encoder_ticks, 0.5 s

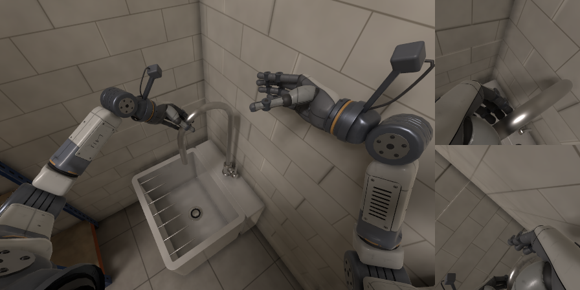R joints 27 15 -7 128 55 -73 79, 441 -1 972, 4 99 -16, 99 -6 -11, 96, tips 15 -12 123, 21 106 124, 4 106 125, -13 107 122, -28 104 102. L joints 27 47 -18 100 -118 68 -111, 512 188 770, 7 -75 -66, -85 -39 36, 43, tips 15 -19 124, 21 -76 125, 4 -77 125, -12 -78 122, -27 -80 110. Torso joints 407. Camera 114 16 1193, 62 13 -78, 21 -98 0
2356,2217,1968,3505,2674,1219,2945,96,15,-12,123,21,106,124,4,106,125,-13,107,122,-28,104,102,2360,2580,1839,3191,705,2825,786,43,15,-19,124,21,-76,125,4,-77,125,-12,-78,122,-27,-80,110,407

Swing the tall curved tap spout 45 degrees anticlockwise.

2356,2217,1968,3505,2674,1219,2946,96,15,-12,123,21,106,124,4,106,125,-13,107,122,-28,104,102,2360,2580,1839,3191,705,2825,786,25,15,-29,124,21,-65,125,4,-64,125,-12,-66,122,-27,-70,110,407
